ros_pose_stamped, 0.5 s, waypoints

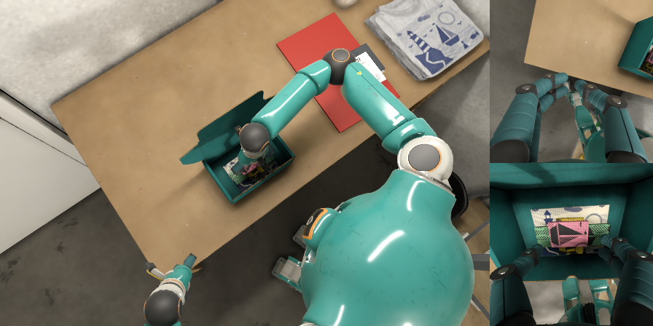R 408 -81 75, 0 0 -100, -33 -94 0, 86, tips 0 -52 145, 12 51 147, -12 50 147. L 382 270 150, 18 -25 -95, -6 -97 24, 10, tips 0 14 145, 12 -13 147, -12 -12 147. Base. Camera 271 154 1112, 14 -21 -97, -82 -57 0
right_pose: {position: {x: 0.4077, y: -0.0815, z: 0.0752}, orientation: {x: 0.986, y: -0.166, z: 0.003, w: 0.001}}
right_gripper: {position: 0.0855}
right_thumb: {thumb_x: 0.0000, thumb_y: -0.0522, thumb_z: 0.1454}
right_index: {index_x: 0.0115, index_y: 0.0506, index_z: 0.1467}
right_middle: {middle_x: -0.0115, middle_y: 0.0502, middle_z: 0.1465}
left_pose: {position: {x: 0.3821, y: 0.2704, z: 0.1504}, orientation: {x: 0.988, y: -0.017, z: 0.091, w: 0.124}}
left_gripper: {position: 0.0097}
left_thumb: {thumb_x: 0.0000, thumb_y: 0.0139, thumb_z: 0.1455}
left_index: {index_x: 0.0115, index_y: -0.0133, index_z: 0.1466}
left_middle: {middle_x: -0.0115, middle_y: -0.0125, middle_z: 0.1467}
base: {forward: 0.0000, left: 0.0000, turn_left: 0.000}

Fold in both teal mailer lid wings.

right_pose: {position: {x: 0.3698, y: -0.1327, z: 0.1420}, orientation: {x: 0.985, y: -0.168, z: 0.008, w: -0.038}}
right_gripper: {position: 0.0856}
right_thumb: {thumb_x: 0.0000, thumb_y: -0.0524, thumb_z: 0.1454}
right_index: {index_x: 0.0115, index_y: 0.0510, index_z: 0.1467}
right_middle: {middle_x: -0.0115, middle_y: 0.0506, middle_z: 0.1465}
left_pose: {position: {x: 0.3821, y: 0.2701, z: 0.1504}, orientation: {x: 0.988, y: -0.017, z: 0.091, w: 0.124}}
left_gripper: {position: 0.0099}
left_thumb: {thumb_x: 0.0000, thumb_y: 0.0141, thumb_z: 0.1455}
left_index: {index_x: 0.0115, index_y: -0.0137, index_z: 0.1467}
left_middle: {middle_x: -0.0115, middle_y: -0.0127, middle_z: 0.1468}
base: {forward: -0.0001, left: 0.0001, turn_left: 0.000}
